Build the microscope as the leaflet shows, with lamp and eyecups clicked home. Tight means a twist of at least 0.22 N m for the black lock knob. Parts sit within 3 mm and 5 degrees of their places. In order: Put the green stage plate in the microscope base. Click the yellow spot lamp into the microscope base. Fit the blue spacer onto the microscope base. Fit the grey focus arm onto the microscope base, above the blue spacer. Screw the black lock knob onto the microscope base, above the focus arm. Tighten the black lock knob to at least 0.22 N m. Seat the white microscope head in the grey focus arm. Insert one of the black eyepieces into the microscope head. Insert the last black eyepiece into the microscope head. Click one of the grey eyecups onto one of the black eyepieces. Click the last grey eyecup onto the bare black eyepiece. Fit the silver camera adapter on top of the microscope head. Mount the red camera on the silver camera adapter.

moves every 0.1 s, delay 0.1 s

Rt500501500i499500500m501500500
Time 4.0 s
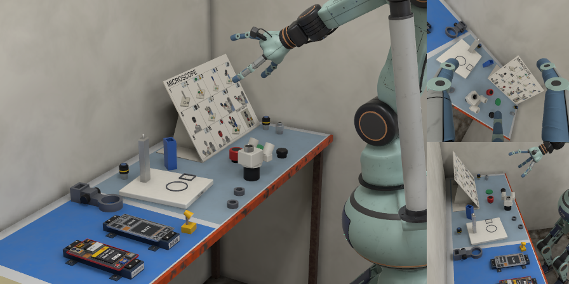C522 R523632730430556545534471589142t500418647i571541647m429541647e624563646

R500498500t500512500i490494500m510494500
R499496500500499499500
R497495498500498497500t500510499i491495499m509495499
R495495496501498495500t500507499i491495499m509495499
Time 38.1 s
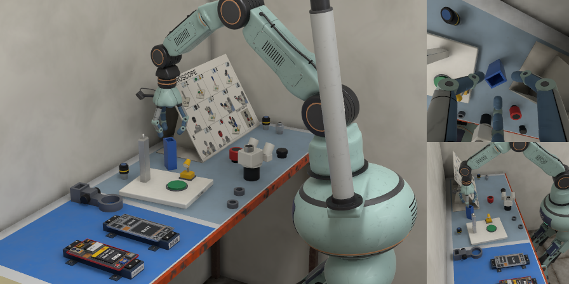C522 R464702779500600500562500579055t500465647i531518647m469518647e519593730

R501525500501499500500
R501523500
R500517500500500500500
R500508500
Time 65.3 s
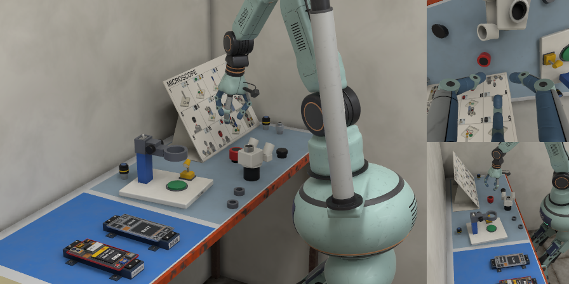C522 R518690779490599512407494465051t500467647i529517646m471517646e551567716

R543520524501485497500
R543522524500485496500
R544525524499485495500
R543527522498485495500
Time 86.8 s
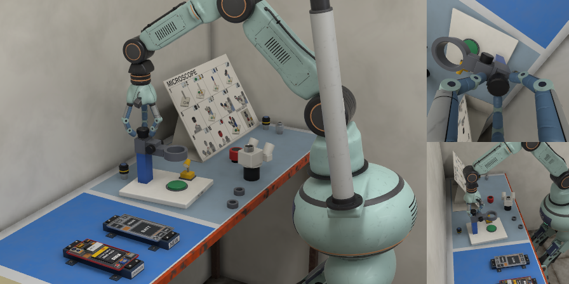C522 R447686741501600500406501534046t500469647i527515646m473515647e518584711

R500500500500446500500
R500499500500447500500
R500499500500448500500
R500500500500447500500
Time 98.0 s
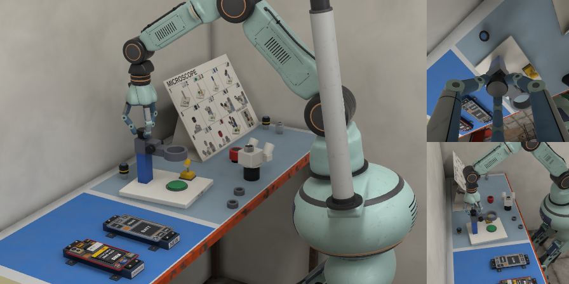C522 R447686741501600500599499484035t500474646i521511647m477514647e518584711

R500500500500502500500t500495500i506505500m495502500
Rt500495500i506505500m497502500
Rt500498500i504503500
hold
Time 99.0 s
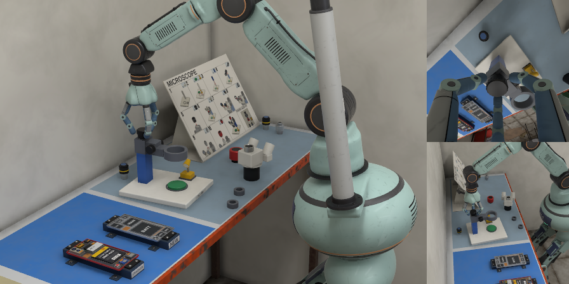C522 R447686741501600500600499501046t500469646i527515647m473516646e518584711

R500500500500451500500
R500500500500449500500
R500500500500448500500
R500500500500447500500
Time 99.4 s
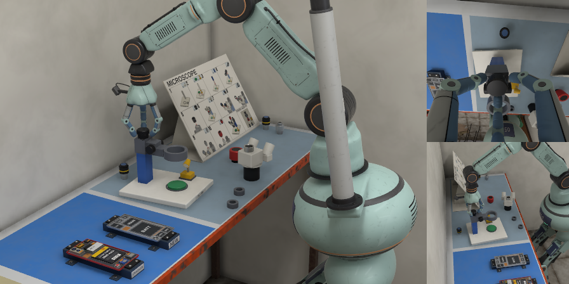C522 R447686741501600500571500570046t500469646i527515647m473516646e518584711

R500500500500447500500
R500500500500446500500
R500500500500448500500
R500500500500448500500
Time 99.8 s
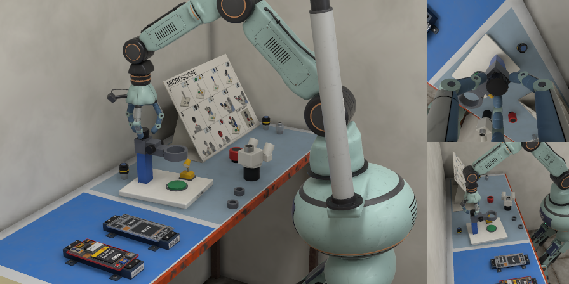C522 R447686741501600500498500600046t500469646i527515647m473516646e518584711

R500500500500447500500
R500500500500446500500
R500500500500446500500
R500500500500446500500
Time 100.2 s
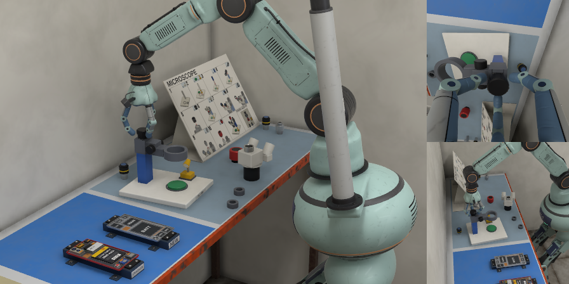C522 R447686741501600500426500567046t500469646i527515647m473516646e518584711

R500500500500448500500
R500500500500446500500
R500500500500447500500
R500500500500446500500
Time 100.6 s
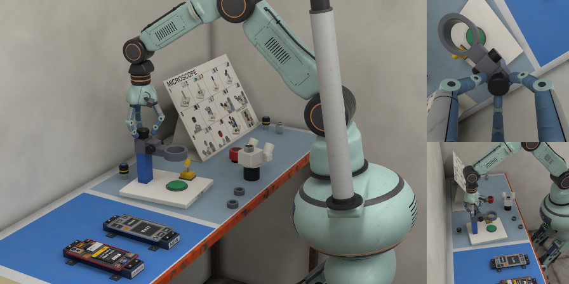C522 R447686741501600500400501493046t500469646i527515647m473516646e518584711

R500500500500447500500
R500500500500448500500
R500500500500446500500
R500500500500446500500
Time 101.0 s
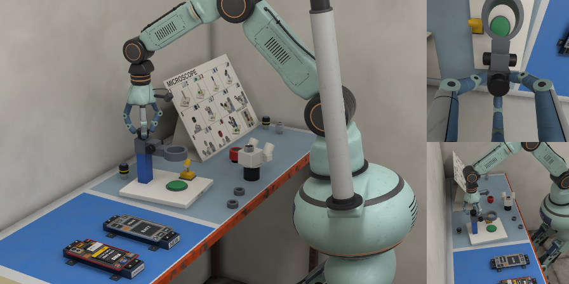C522 R447686741501600499437500422046t500469646i527515647m473516646e518584711

R500500500500447500500
R500500500500447500500
R500500500500448500500t500501500i498499500m502499500
R500500500500447501500t500504500i496498500m504497500
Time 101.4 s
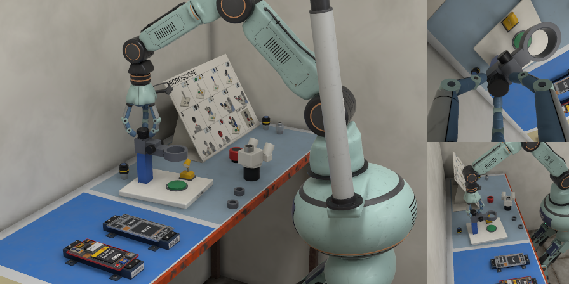C522 R447686741501600499512499401045t500469646i527515647m474516646e518584711

R500500500500446501500i496498500
R500500500501452500500t500504500i496498500m504497500
R500500500501459500500t500504500i496498500m501500500
R500500500500485500500t500504501i496497500m500501500
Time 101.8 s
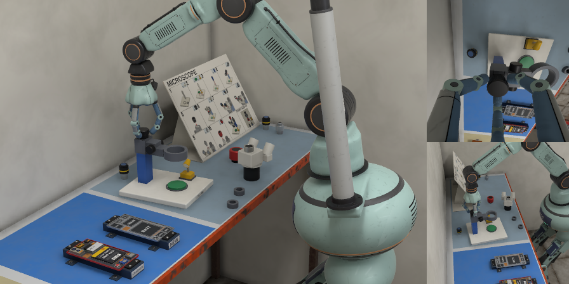C522 R447686741501600500575499434036t500474646i522513647m476513647e518584711

R501500500500517500500t500499500i496497500
R501501500500539500500t500507497i490494495m512494495
R500501500500550500500t500519491i477488487m525485487
R499500500500554500500t500528485i467483477m534479477
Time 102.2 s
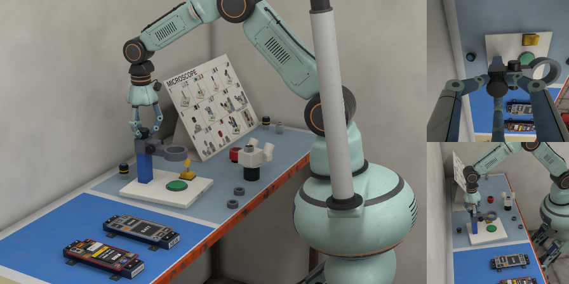C522 R447686741501600500536500407032t500476646i520510646m478514646e518584711

R499499500500555500500t500529483i465482473m536476473
R499499500500554500500i464482473
R499499501500554500500t500528484m534475474
R499499501500554500500i464483473
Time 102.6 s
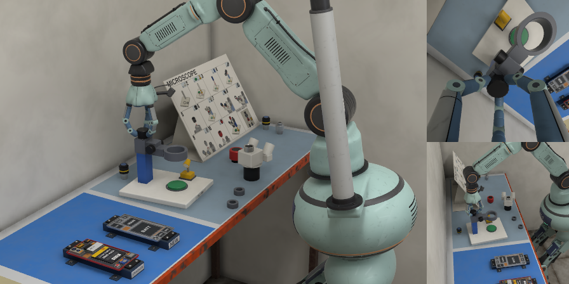C522 R447687741501600500446500416030t500478645i520510646m480515646e518584711

R499499501500555500500
R499499501500554500500
R499499502500554500500m533474473
R500499502500555500500
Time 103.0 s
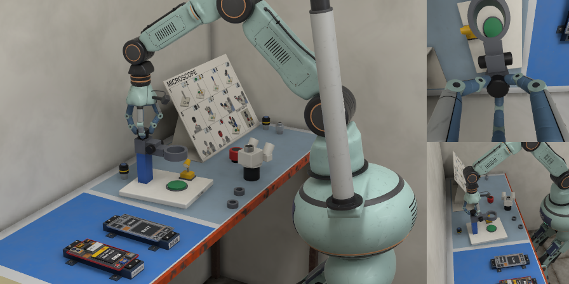C522 R447687741501600499404501473030t500478645i520510646m480515646e518584711

R500499502500555500500
R500499502500555500500
R500499503500555500500i463484473m532473474
R501499503500555500500
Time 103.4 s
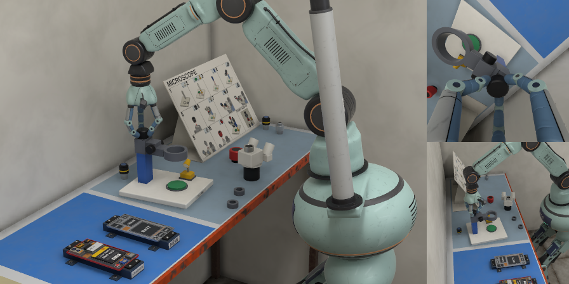C522 R447687741500600500415501553030t500477645i520510646m480514646e518584711

R501499503500556500500
R502499503500552499500
R502499502500551499500
R502499502500547500500
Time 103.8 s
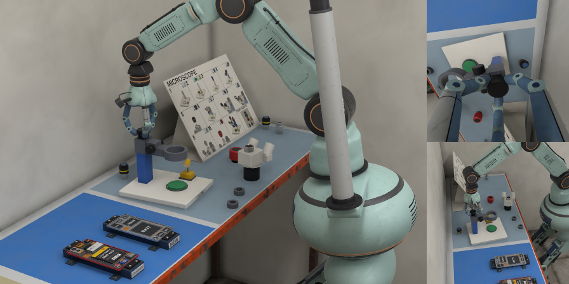C522 R446687741501600500479500598030t500477645i519510646m479514646e518584711

R503499502500542500500i463485474m532473474
R503499502500537500500
R503499501500532500500
R503499501500530500500
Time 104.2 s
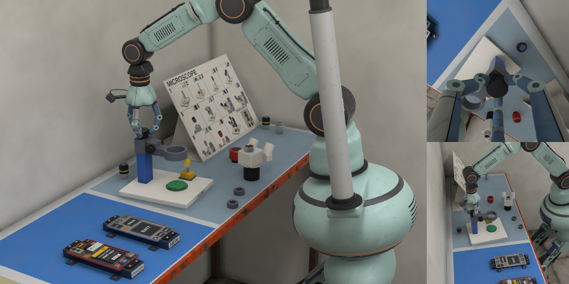C522 R446687741500600500535500594030t500477645i519510646m479513646e518584711

R503499500500530500500
R503499500500530499500
R503499500500530499500
R503499500500530500500
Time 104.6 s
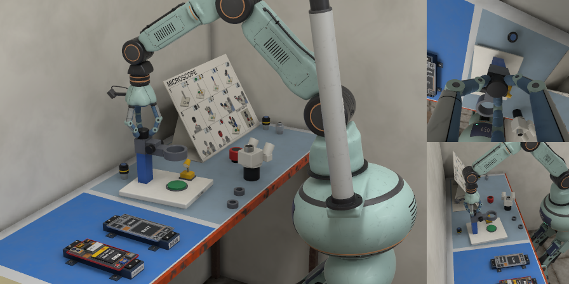C522 R446687742501600500573499568030t500477645i518510646m478513646e518584711

R503499499500529500500m533473473
R502499499500529500500
R502499499500529500500
R502499499500530500500
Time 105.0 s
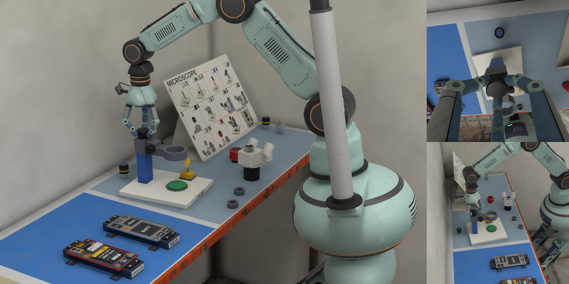C522 R447687742500600500595500530030t500477645i518510645m478512646e518584711

R501499499500530500500
R501499499500527500500
R501499499500524500500
R500500500500499500500i464487474m532472473
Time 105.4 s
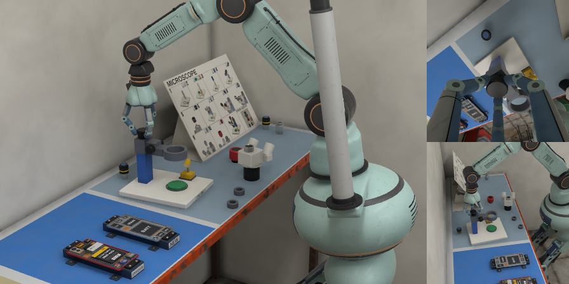C522 R447687742500600500599500490030t500477645i519509646m479514646e518584711

hold
hold
hold
hold
R500500499500506500500
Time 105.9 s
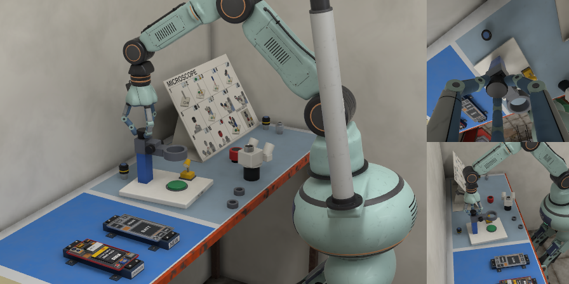C522 R447687742500600500600500499030t500477645i518511645m477512646e518584711

R500500499500511500500t500534479i461482468m539470465
R500500499500512500500t500535477i459482466m539469463
R500500499500512500500i459482465m539469462
R500499500500509500500m539468462
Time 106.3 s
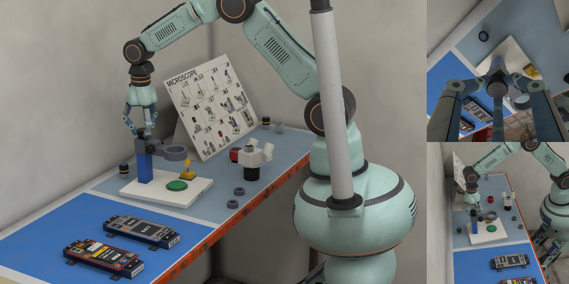C522 R447687742500600500599500484030t500477645i519509645m479513646e518584711

hold
hold
Rt500535477i458484466m538467462
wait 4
Rt500520490i476490486m525481484
R500498500t500499500i499500500m501500500
Rt500498500i501501500m498501500
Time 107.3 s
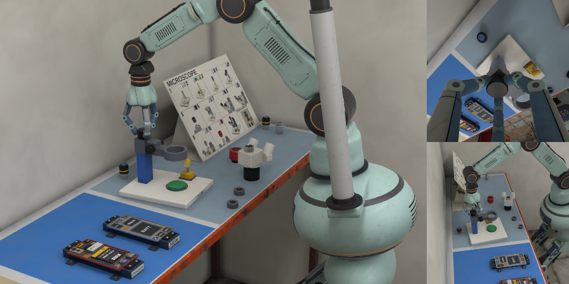C522 R447687742500600499598500481032t500476645i520509646m479515646e518584711

Rt500496500i502502500m496501500
Rt500492500i508506500m493502500
Rt500491501i509507500m492502500
Rt500495501i506505501m495501501
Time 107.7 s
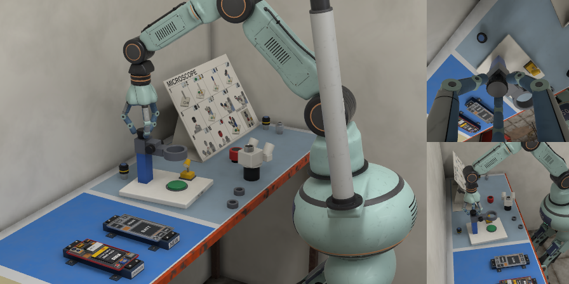C522 R447686742500600500598500480047t500468646i527514646m472517646e518584711

Rm498500500
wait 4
R500501500
hold
hold
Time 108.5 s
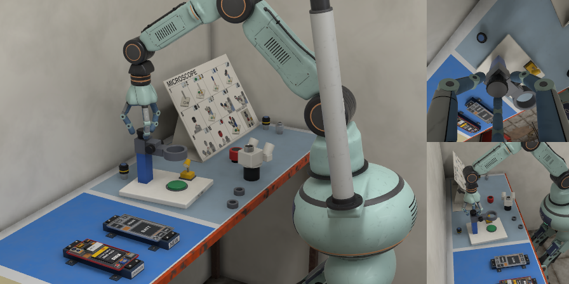C522 R447687742500600500598500480051t500466646i529517647m470517646e518584711

hold
R500491500
R500482500500499500500t500494500i505503500m495503500
R501477500501497500500t500485500i512507500m488507500
R502476500501494501500t500487500
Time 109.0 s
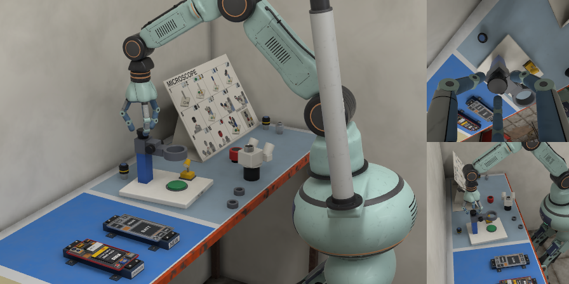C522 R447682742500600500598500481058t500463647i532518647m468518646e520582710

R504478501502489502500
R506482503503485503500
R510489503503483503500
R513494504503482503500i501501500
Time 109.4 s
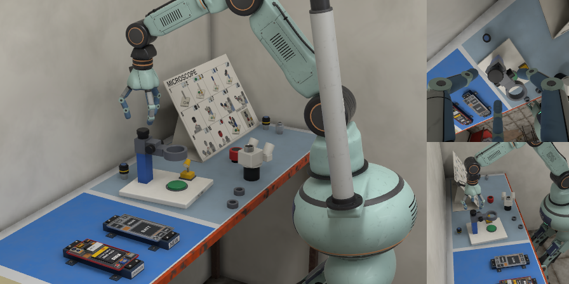C522 R449673743496600503600504500079t500452647i541523647m459524646e526577708

R516498506503483502500
R518501506503483501500
R520505506504483501500
R522506506504483501500
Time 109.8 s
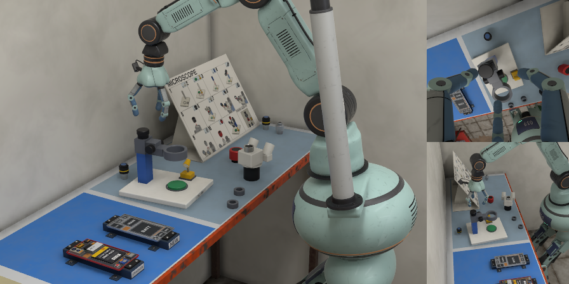C522 R456672745492600506596506527079t500452647i541524647m459524646e533572707

R524507506503483501500
R525508507503483500500
R528509507503482499500
R529509507503482499500
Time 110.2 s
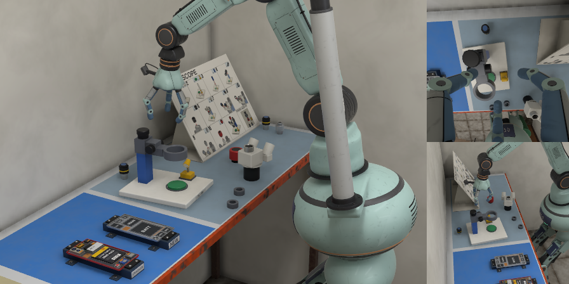C522 R467676748489599508586505552079t500452647i541524647m459524646e540568705

R531509507503483499500
R532509507502483499500
R533509506502483498500
R535509507502482498500
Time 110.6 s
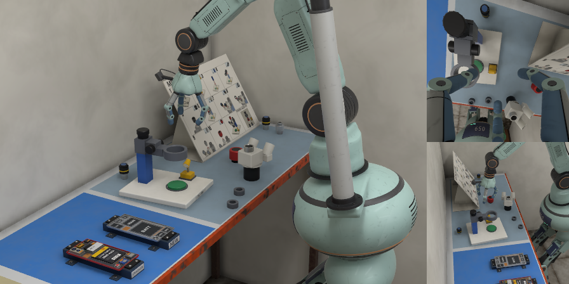C522 R481680751488599509569502573079t500452647i541524647m459524646e546566704

R535509507502482498500
R536509507502482497500
R537508506502482497500
R538508506502482497500
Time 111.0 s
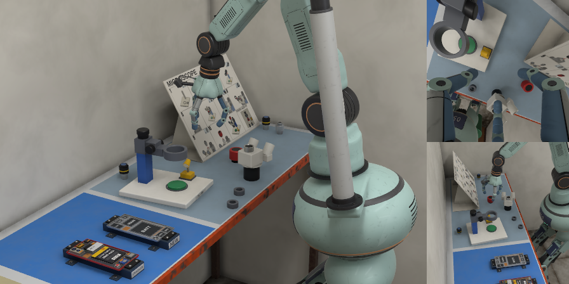C522 R497684753488599508547498588079t500452647i541524647m459524646e552564703

R538508506501482496500
R537507506501483496500
R536507506500483496500
R537507505500482496500
